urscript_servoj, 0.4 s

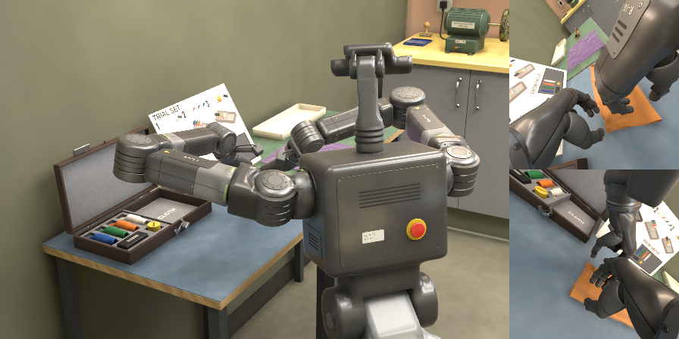R joints 110 11 -96 112 62 -67 71, 423 110 58, 1 0 -100, 79 62 0, 30, tips 15 24 124, 21 69 125, 4 69 125, -13 69 122, -28 72 109. L joints 120 57 -112 116 85 -46 23, 495 174 57, 0 0 -100, -77 64 0, 30, tips 15 -25 124, 24 -69 125, 6 -69 125, -10 -40 66, -21 -39 59. Torso joints 183. Base. Camera -1264 649 862, 89 -26 -37, -29 -96 -2
servoj([1.9165, 0.1915, -1.6832, 1.9477, 1.0897, -1.1710, 1.2426]) # right
rq_move(175) # right
set_thumb([0.015, 0.024, 0.124]) # right
set_index([0.021, 0.069, 0.125]) # right
set_middle([0.004, 0.069, 0.125]) # right
set_ring([-0.013, 0.069, 0.122]) # right
set_little([-0.028, 0.072, 0.109]) # right
servoj([2.0975, 0.9961, -1.9555, 2.0275, 1.4758, -0.8115, 0.3981]) # left
rq_move(176) # left
set_thumb([0.015, -0.025, 0.124]) # left
set_index([0.024, -0.069, 0.125]) # left
set_middle([0.006, -0.069, 0.125]) # left
set_ring([-0.010, -0.040, 0.066]) # left
set_little([-0.021, -0.039, 0.059]) # left
set_torso([0.183])
set_base([0.000, 0.000, 0.0000])

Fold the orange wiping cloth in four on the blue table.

servoj([1.9073, 0.1785, -1.6921, 1.9518, 1.0677, -1.1887, 1.2850]) # right
set_index([0.021, 0.070, 0.125]) # right
set_ring([-0.013, 0.070, 0.122]) # right
servoj([2.0810, 0.9912, -1.9548, 2.0216, 1.4904, -0.7950, 0.3548]) # left
rq_move(175) # left
set_thumb([0.015, -0.024, 0.124]) # left
set_middle([0.006, -0.070, 0.125]) # left
set_base([0.000, 0.000, -0.0001])
